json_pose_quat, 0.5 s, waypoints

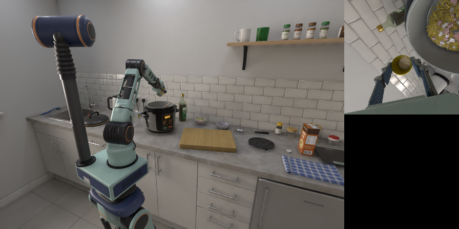R 776 337 346, 80 39 -45, -54 15 -83, 61. Base. Camera -422 -625 653, 77 55 -33, 57 -82 -2
{"arm": {"position": [0.776, 0.337, 0.346], "rotation": [0.488, -0.625, 0.579, -0.192], "gripper": 0.061}, "base": [0.000, 0.000, 0.000]}

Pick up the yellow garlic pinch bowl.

{"arm": {"position": [0.769, 0.322, 0.336], "rotation": [0.602, -0.450, 0.651, -0.107], "gripper": 0.056}}
